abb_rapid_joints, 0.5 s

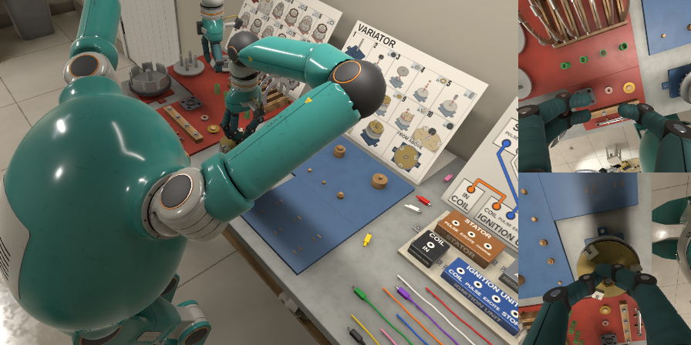R joints 144 49 -90 121 -61 75 102, 340 -10 987, 0 0 -100, -100 9 0, 0, tips 0 -9 144, 12 -3 140, -12 19 147. L joints 129 87 -78 118 -65 96 -48, 418 244 1029, 0 0 -100, -31 -95 0, 32, tips 0 25 130, 12 -24 131, -12 -24 131. Torso joints 396. Base. Camera -118 -645 1644, 44 55 -71, 80 -60 4
T_ROB_R: MoveAbsJ [144.3,49.5,-89.6,120.9,-61.2,75.3,101.5], vmax, fine, tool0;
T_ROB_R: g_MoveTo 0.0;
T_ROB_R: Set_thumb [0.0,-8.9,144.1];
T_ROB_R: Set_index [11.5,-3.4,140.5];
T_ROB_R: Set_middle [-11.5,19.5,147.0];
T_ROB_L: MoveAbsJ [128.7,87.4,-78.5,118.0,-64.6,96.1,-48.0], vmax, fine, tool0;
T_ROB_L: g_MoveTo 31.7;
T_ROB_L: Set_thumb [0.0,24.9,129.7];
T_ROB_L: Set_index [11.5,-23.6,130.6];
T_ROB_L: Set_middle [-11.5,-24.1,130.6];
Set_torso [396.4];
Set_base [0.0,0.0,0.0];

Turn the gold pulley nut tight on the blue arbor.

T_ROB_R: MoveAbsJ [146.2,49.2,-91.2,121.4,-60.5,73.8,114.1], vmax, fine, tool0;
T_ROB_R: Set_thumb [0.0,17.1,128.3];
T_ROB_R: Set_index [11.5,-10.9,136.1];
T_ROB_R: Set_middle [-11.5,-8.7,133.9];
T_ROB_L: MoveAbsJ [128.8,87.6,-78.5,118.1,-64.6,96.0,-48.0], vmax, fine, tool0;
T_ROB_L: g_MoveTo 31.8;
T_ROB_L: Set_thumb [0.0,25.3,129.8];
T_ROB_L: Set_index [11.5,-23.7,130.6];
T_ROB_L: Set_middle [-11.5,-23.6,130.5];
Set_base [-0.1,0.1,0.0];
